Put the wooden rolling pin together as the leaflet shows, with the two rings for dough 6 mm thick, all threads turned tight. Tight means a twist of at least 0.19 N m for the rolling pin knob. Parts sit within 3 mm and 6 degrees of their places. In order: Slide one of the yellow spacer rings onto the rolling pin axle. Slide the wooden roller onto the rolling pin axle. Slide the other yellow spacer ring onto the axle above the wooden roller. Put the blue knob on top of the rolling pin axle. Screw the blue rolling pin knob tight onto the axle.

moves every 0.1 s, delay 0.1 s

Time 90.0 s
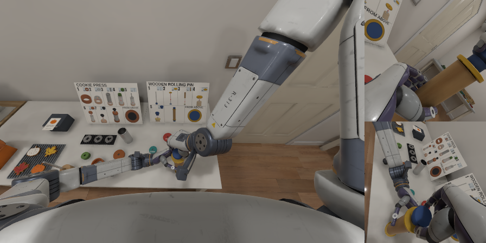C555 R496618295501600499432501573024t515520624i514573625m506545563r490543556l478542550e546501305 L497653296587504450450502413040t515485624i521430626m504429624r488429621l472432609e387609262 E500554

R501501499501557498500e498568540
R501501499501560499500e498589540
R500501499500561499500e499604533
R499501498500558499500e497609520
R499501498500549499500e494582508
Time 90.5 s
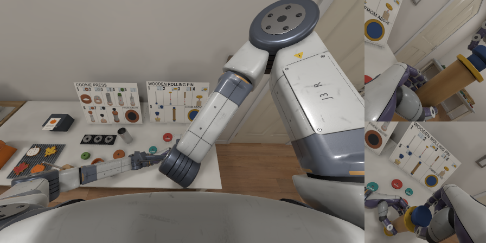C555 R496618295500600499525501597024t515520624i514573625m506545563r490543556l478542550e546543321 L497653296587504450450502413040t515485624i521430626m504429624r488429621l472432609e387609262 E500554

R499501498501535499500e490540501
R499501499501518500500
R498501499500507500500
hold
Rt501516497i502484497
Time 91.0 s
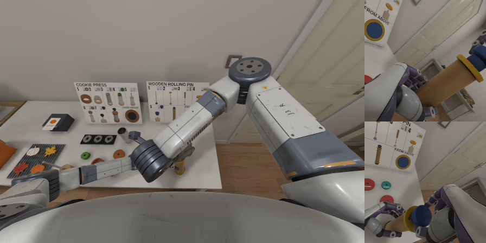C555 R496618295501600500563499578023t516521624i514574625m506545563r490543556l478542550e544553321 L497653296587504450450502413040t515485624i521430626m504429625r488429621l472432609e387609262 E500554

Rt501514497i502485497
Rt500506499i501493499
R499500500499499500500t500499500i500501500
R500500500499498500500t500497500i500502500
R500501501500496500500t500495500i500504500
R500501501500488500500e506501501
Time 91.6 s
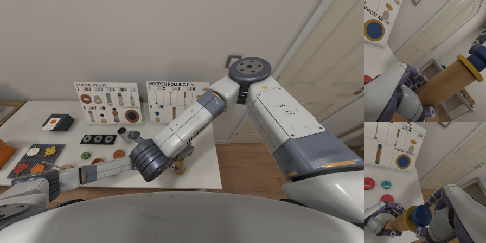C555 R496618295501600499562500579027t515519624i514577625m506545563r490543556l478542550e544553321 L497653296587504450450502413040t515485624i521430626m504429625r488429621l472432609e387609262 E500554

R500500501500478500500t501497500e512506501
R500500500499463500500m500500502r500499501l500499501
R500500500499450500500t500499500i501500500m500499506r500500503l501497503
R500500501499441500500r500499504l500499504
R500500501498438500500m500500506r500499503l501498504
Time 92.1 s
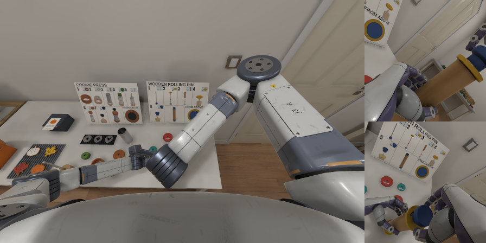C555 R496619295502600499509501600031t516515624i514579625m506544567r490542558l479540552e556548322 L497653296587504450450502413040t515485624i521430626m504429625r488429621l472432609e387609262 E500554

R501499500498438501500m500500506r500497504l500499505e565468490
R501499500498439501500r500498504
R500499500499439502500r500498503l500500503e560467480
R500499501499441502500m500500501r500500502
R500499501499446503500r500500502l500500502e519455481 Lt497467491
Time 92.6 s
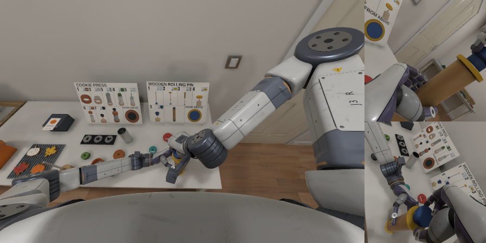C555 R496619294503600499418503556031t515515624i515579625m506544574r490539564l478539558e583531315 L497653296587504450450502413040t515485624i521430626m504429625r488429621l472432609e386609262 E500554

R499499501499452503500
R498499501499456502500e460435484
R497499502499456502500r500501501
R498499503499455501500e426446481
R499499502499451501500e439472488
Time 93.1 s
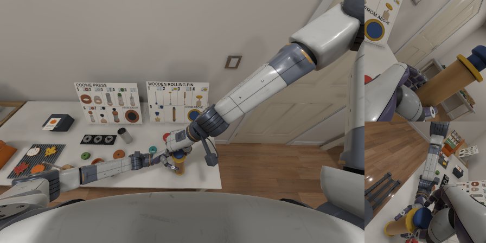C555 R495618294500600500403500478031t515515624i515579625m506544574r490540566l478539560e564503306 L497653296587504450450502413040t515485624i521430626m504429625r488429621l472432609e387609262 E500554

R501500500499446499500e461498500
R502501501499441499500e479518512
R502501502499439499500e489530519
R501501502499439500500t499501500e495540523
R499501501500439500500e496549525
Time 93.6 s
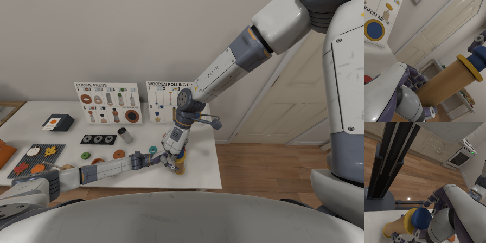C555 R496618294500600499464499407032t516514624i515579625m506544574r490540566l478539560e553511311 L497653296587504450450502413040t515485624i521430626m504429625r488428621l472432609e386609262 E500554

R498501501500439500500e494556524
R498500502500439500500e486555519
R498500501500438500500e484557515
R498500500500439500500e484559511
R497501499500439500500e484565507
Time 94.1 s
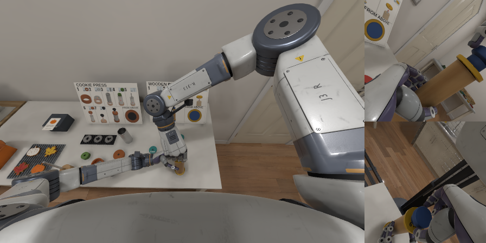C555 R496618295500600499564499423031t515515624i515579625m506544574r490540566l478539560e548538320 L497653296587504450450502413040t515485624i521430626m504429625r488428621l472432609e387609262 E500554

R497500500500439500500e485562502 Le500502500
R498500500500441500500e485539499
R498500499500451500500e487517498
R499500498500464500500e490504498
R499500498500480500500
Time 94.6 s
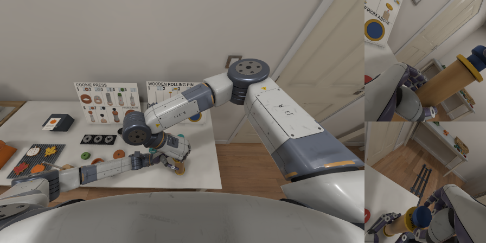C555 R496618295501600500600499507031t515515624i515579625m506544574r490540566l478539560e542555321 L497653296587504450450502413040t515485624i521430626m504429625r488428621l472432609e387609262 E500554

hold
hold
Rt500501500i500499500
Rt500505500i500495500
L499504500
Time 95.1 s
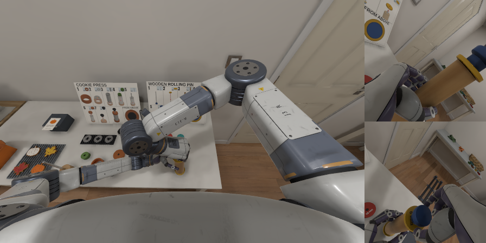C555 R496618295501600500598499519029t515516624i515577625m506544574r490540566l478539560e541554321 L497653296587504450450502413040t515485624i521430626m504429625r488428621l472432609e387609262 E500554

R501500501t500504500i500495500
R501500501500501500500t500504500i500501500
Rt500499500i500499500 L499505501
R500500501500504500500t501511498i501488498m500500499r500500499l501500498
R500501501500513500500t502522495i503476494m500500497r500500497 L499505500
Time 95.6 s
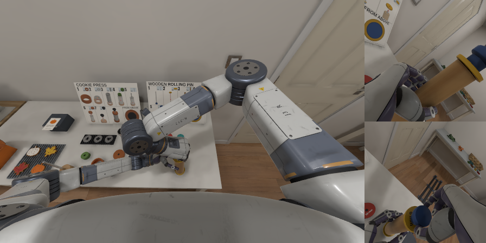C555 R496618295501600500599499517024t515519624i515575625m506544574r490540566l478539560e542554321 L497653296587504450450502413040t515484624i521430626m504429625r488428621l472432609e387609262 E500554

R500501501500524500500t503531491i504469490l501500497
R500501501500540500500i504471491m500500497r500500497 L499506501
R500502501500553500500t504531490i504470490m500500497r500500497l501500497
R501503501500560500500m500500497e524489503 L499506501
R501503501500561500500m500500497r500500497l501501498e530482503
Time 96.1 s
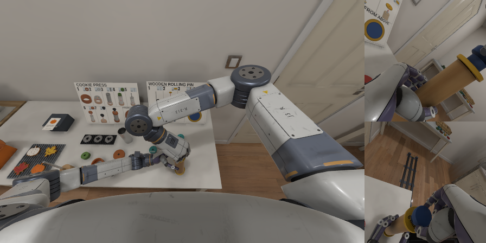C555 R496618295501600500586499448022t514521624i514573625m506544569r491540561l480539555e549557322 L497653296587504450450502413040t515484624i521430626m504429625r488428621l473432609e387609262 E500554

R500504501500561501500t504531491m500500497r500500497l500500498 L499507501
R500504501500562501500e549512498
R501505501500562501500m500500497r499501497l500500498e554513495 L499506501e501501500
R502506501500562500500
R501506500500561500500
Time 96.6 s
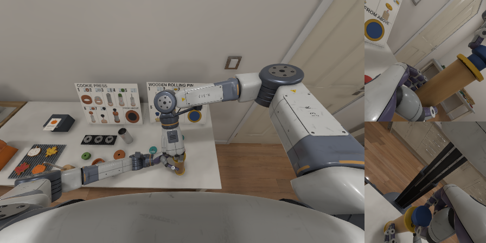C555 R496619295501600501497501400022t514521624i514572625m507544564r490541558l479539553e571556321 L497654296587504450450502413040t515484624i521430626m504429625r488429621l473432609e387610262 E500554

R501507501500561500500i505471491m500501498r500501499l500501499
R501507501500561501500
R501507501500559501500e542480483
R501506500500542501500r500501499l500501499e525476489
R501506500500523501500e508478495
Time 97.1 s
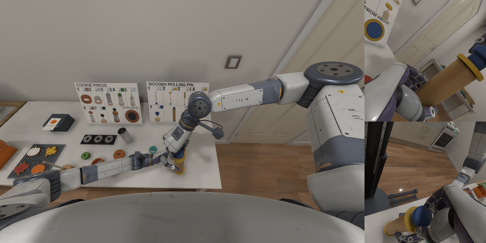C555 R496618296501600500416500445023t513521624i515573625m507545563r490542557l478541551e592549314 L497653297587504450450502413040t515484624i521430626m504429625r488429621l473432609e387609263 E500554

R500506500500511500500e501484499
R500506500500509500500e497484500
R501507500500508500500e496485500
R501507500500508499500e496486500
R501507500500508499500e496488500
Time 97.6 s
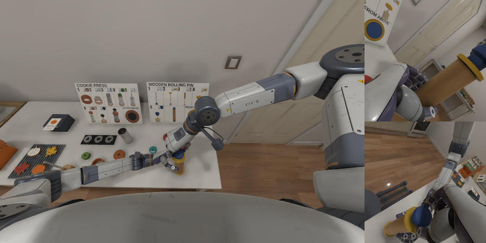C555 R496619296500600500408500461023t513521624i515572625m507545563r490542556l478541551e592540314 L497654297587504450450502413040t515484624i521430626m504429625r488429621l473432609e387610263 E500554

R501507500500509499500t507531491r499501500l500501500e497490500
R501507500500509500500e495486500
R498506497499507500500e483473501
R496507493498506500500e455438499
R500507497499507499500e428414489
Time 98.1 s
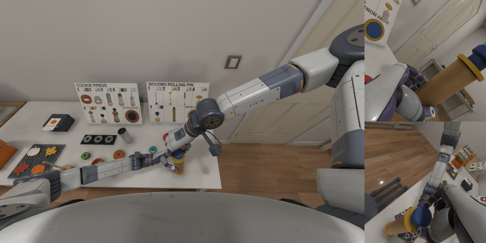C555 R494619294500600499403499475023t513520624i515571625m507545563r489543556l478542551e584526313 L496654296586504450450502414040t515485624i521431625m504430624r488429621l473431609e386609262 E500554

R503507501500509499500t505532491i504471491e420418481
R503507505501511499500e434446480
R504506503500511500500e459473488
R504506503500511500500e479490495
R504506501500511499500e490498499
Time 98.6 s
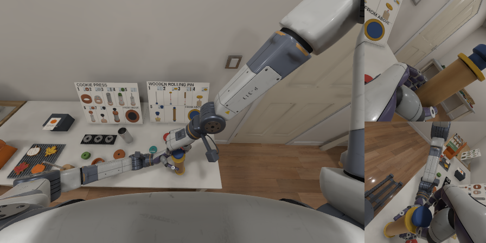C555 R496619295500600499400500493023t512520624i515572625m507545563r489543556l478542551e561501305 L497654296587504450450502413040t515485624i521430626m504430624r488429621l473431609e387610262 E500554

R502507500500511499500e491500500
R501506500500511499500e490500500
R501506500500511499500e489499500 Lm501507498l498503500
R502507500500512499500e487499500
R502506499500517498500e482498498
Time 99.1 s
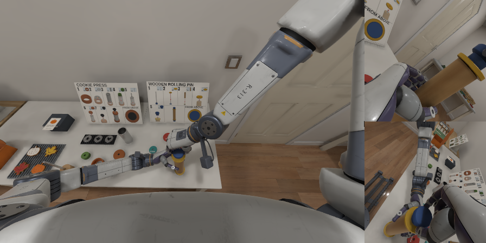C555 R496619296500600499401500514023t512520624i515572625m507545563r489543556l478542551e558499304 L497654296587504450450502413040t515485624i521430626m505430625r488429621l472431609e387610262 E500554

R501506499500523498500e479499499
R501507500500525498500e481502501
R502506500500522499500e488506504
R502506500500519499500e492508506
R502507500500517498500e495510509
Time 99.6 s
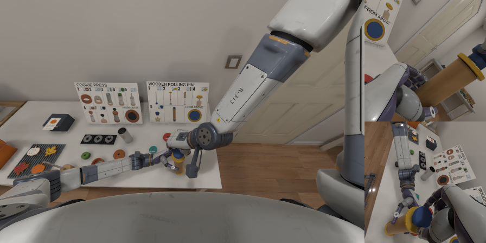C555 R496619296500600499413501549023t509520624i515572625m507545563r489543556l478542551e552498304 L497654296587504450450502413040t515484624i521430626m505430625r488429621l472431609e387610263 E500554

R502506500499515498500e496511508 Lt496467491r500503500l500502500
R502506500499515498500e497512509
R502506500500512499500t511531491e497512508
R503506500500508498500e497510507
R503506500499506498500e498508506
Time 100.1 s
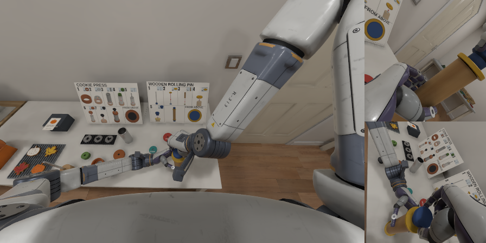C555 R496619296501600499425501566022t508520623i516572625m507545563r489543556l478542551e552502306 L497654296587504450450502413039t515484624i521430626m505429625r488429621l472431609e387609262 E500554

R502506499499505499500t512531491e498508506 Lr501504499l500504499
R502506499499505499500e498509505
R502506499499505498500e497509505
R502506499499505498500e497509506
R502506499499505499500t513532491e497510506
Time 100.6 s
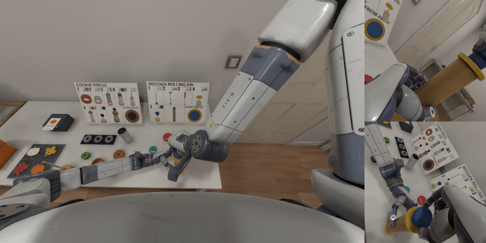C555 R496619296501600499431502573023t509520624i516572625m507545563r489543556l478542551e552504308 L497654296587504450450502413039t515484624i521430626m505430625r489429621l472431609e387610262 E500554

R502506499499505499500e498510506
R502506499499505499500e498510505
R502506499500505498500e497511506 L499504501
R502506499500506498500e497511506
R501506499499506499500e497511507
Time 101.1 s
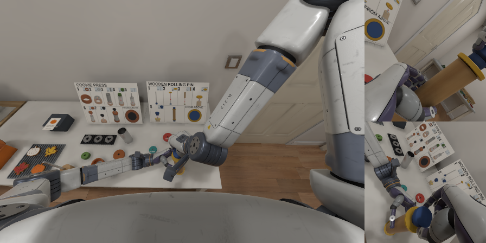C555 R496619296501600499438501578023t510520624i516572625m507545563r489543556l478542551e553507309 L497654296587504450450502413039t515484624i521430626m505430625r489429621l472431609e387610262 E500554

R501506499499505499500e498511506 Lt498467492
R502506499499505499500e498511506
R501506499499505499500e498512506
R501506499499505499500t512532490i503472490e498512507
R501506500499506499500e498513507
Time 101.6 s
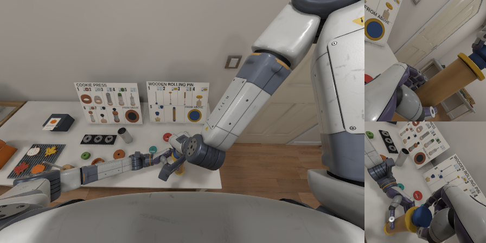C555 R496619296501600499445502583023t511520624i515572625m507545563r489543556l478542551e553510311 L497654296587504450450502413039t515484625i521430626m505430625r489429621l472431609e387610262 E500554

R501506500500509499500e498518509
R501506500500512499500e499524511
R501506499499511499500e500523511
R501506500499508499500e498518508
R500501502500498500500e499496498 L500500501500500500500
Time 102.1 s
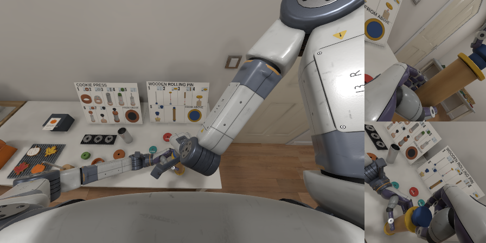C555 R496619296501600499459502591023t513520624i514572624m507545563r489543556l478542551e554517315 L497654296587504450450502413039t515484625i521430626m505430625r489429621l472431609e387610262 E500554

Re499492496
hold
R500501499t503532490i505472491
hold
R500500501 L500500500
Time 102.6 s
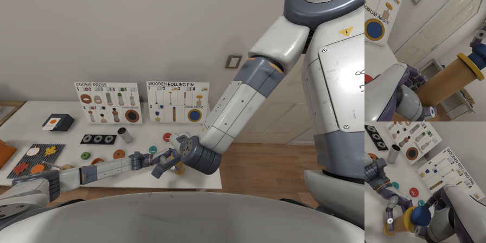C555 R496618296501600499455502589023t518520624i515572625m507545563r489543556l478542551e554514313 L497653296586504450450502414039t514484625i521430626m505430625r489429621l472432609e387609262 E500554

Rt501532490 Lt499467491r499503500l501503500
hold
hold
Lt500467491r500504499
R500500500t500531491i504471491 L500500500
hold
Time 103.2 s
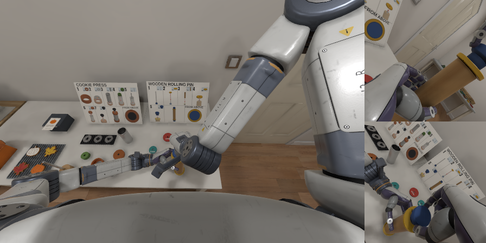C555 R496618296501600499455502589023t517520624i515572625m507545563r489543556l478542551e555514313 L497653296587504450450502413039t514484624i520430626m505430625r488429622l472431609e387609262 E500554

hold
hold
Rt500521495i503480495 Lt500478496i500510498m500505499r500503499l501502500
R500501499t500505499i501495499e503505503 L500501501t500495500i500502500m500501500r500501500l500501500
Rt501499500i500501500e504509504 L501501501t500502500i500498500m500499500r500498500l500498500
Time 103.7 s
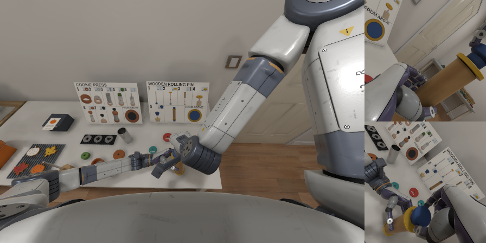C555 R496618296501600499455501589024t516520624i515573625m507545563r489543556l478542551e555515313 L497653296587504450450502413041t514485625i521430626m505429625r488429622l472431609e387609262 E500554

R500501499t501497500i500504500 Lt500503500i500496500m500496500r500496500l500496500
Rt500493500i499506500m500500501r500500501l500500501 Lt500505500i500491500m500493500r500494500l500491500
Rt500484500i500517500m500499505r500498503l501498503 Lt500515499i500480500m500483501r500486501l500481500
Rt499487500i500513500m500499506r500499503l501498506 Lt500517499i500481500m500483501r500484501l500480499
Rt499493500i501507500m500500506r500498506l500499503 Lt500509499i500487499m500486500r500485500l501487498
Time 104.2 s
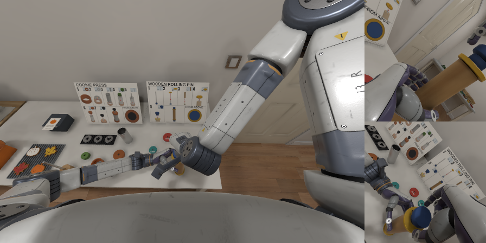C555 R496618295501600499455502589045t516506625i515588625m507544567r490542559l478540554e556516314 L497654296587504450450502413072t515499624i521411626m504414626r488415623l471411609e387609262 E500554

Rm500500506r500500504l501498503 Lt500501500l501494498
Rt499501500i500499500m500500505r500500504l501498503 Lr500496499
Rm500500504r500500502l501499503
Rr500500502e504505502
Rr500500502l500500501e507509503 Ll500499500
